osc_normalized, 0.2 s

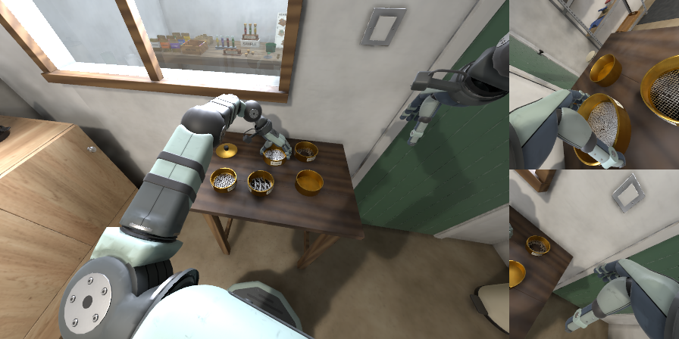R 550 -157 329, 0 0 -100, 100 0 0, 81, tips 13 -10 103, 18 89 104, 3 90 105, -11 90 102. L 606 152 69, 0 0 -100, -20 98 0, 81, tips 13 15 101, 18 -93 101, 3 -92 105, -10 -90 102. Camera 126 31 557, 59 26 -77, 40 -92 0

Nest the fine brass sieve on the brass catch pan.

[0.002, 0.002, -0.001, 0.000, 0.000, 0.000, -1.00, 0.000, 0.000, 0.000, 0.000, 0.000, 0.000, 0.000, 0.000, 0.000, 0.000, 0.000, 0.000, -0.072, -0.233, 0.058, 0.000, 0.001, -0.210, -1.00, 0.000, 0.000, 0.000, 0.000, 0.000, 0.000, 0.000, 0.000, 0.000, 0.000, 0.000, 0.000]
